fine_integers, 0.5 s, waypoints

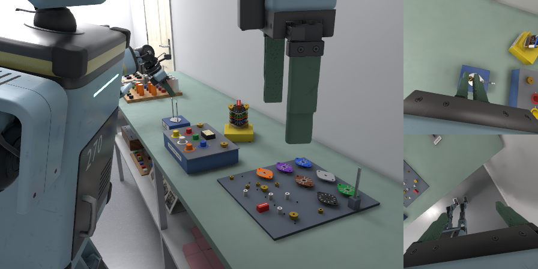R 397 -312 441, 0 0 -100, 0 -100 0, 110. L 150 824 158, 47 20 -86, 40 -91 1, 11. Base. Camera 325 -639 547, -3 93 -37, 100 2 -4
39741,-31238,44133,31413,6,-4,11000,14967,82444,15798,-28755,-6101,-7862,1097,0,0,0

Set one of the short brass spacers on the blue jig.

39749,-31237,44132,31414,5,-4,11000,14995,82472,11726,-28755,-6101,-7853,808,-5,-2,-2
